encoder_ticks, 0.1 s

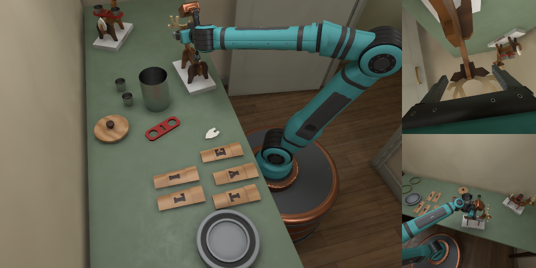R joints 35 -23 125 -67 49 83, 371 -404 192, 8 -90 -42, 100 9 0, 102. Camera 628 664 894, -18 -60 -78, -96 29 0
2444,1784,3468,1288,2606,2997,102

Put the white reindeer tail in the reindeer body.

2407,1764,3472,1305,2638,2969,102
